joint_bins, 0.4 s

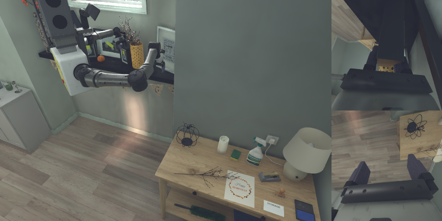R joints 99 57 -81 101 -83 98 9, 527 -316 693, 11 7 -99, 59 -81 0, 94. L joints 88 58 -87 52 -61 88 94, 601 516 580, 9 -50 -86, 98 19 0, 40. Torso joints 674. Base. Camera -175 -1508 1380, 43 66 -62, 84 -55 0

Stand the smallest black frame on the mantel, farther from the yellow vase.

128 128 128 128 128 128 128 255 135 151 130 155 127 127 149 90 128 128 128 128
